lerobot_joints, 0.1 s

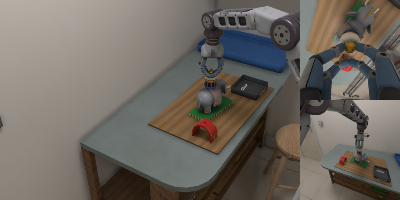R joints 21 33 76 0 71 130, 893 -228 228, 0 0 -100, -88 -48 -1, 18, tips 19 -16 146, 18 17 147, -18 4 142, -18 -7 143. Torso joints 348. Base. Camera 244 1106 1131, 49 -66 -58, -82 -57 -5
{"j1.pos": 21.2, "j2.pos": 32.8, "j3.pos": 76.2, "j4.pos": 0.3, "j5.pos": 70.8, "j6.pos": 130.2, "grip.pos": 14, "thumb_x.pos": 18.5, "thumb_y.pos": -16.4, "thumb_z.pos": 146.5, "index_x.pos": 18.4, "index_y.pos": 17.4, "index_z.pos": 146.6, "middle_x.pos": -18.4, "middle_y.pos": 3.7, "middle_z.pos": 142.0, "ring_x.pos": -18.4, "ring_y.pos": -6.9, "ring_z.pos": 142.6, "t1.pos": 348.5, "forward.pos": 0.0, "left.pos": 0.0, "turn_left.pos": 0.0}

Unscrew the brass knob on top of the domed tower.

{"j1.pos": 21.8, "j2.pos": 32.2, "j3.pos": 77.0, "j4.pos": -0.1, "j5.pos": 70.6, "j6.pos": 101.2, "grip.pos": 2, "thumb_x.pos": 18.4, "thumb_y.pos": 4.0, "thumb_z.pos": 137.5, "index_x.pos": 18.4, "index_y.pos": -11.6, "index_z.pos": 133.4, "middle_x.pos": -18.4, "middle_y.pos": -11.8, "middle_z.pos": 133.6, "ring_x.pos": -18.4, "ring_y.pos": 9.1, "ring_z.pos": 134.6, "t1.pos": 348.5, "forward.pos": 0.0, "left.pos": 0.2, "turn_left.pos": 0.0}
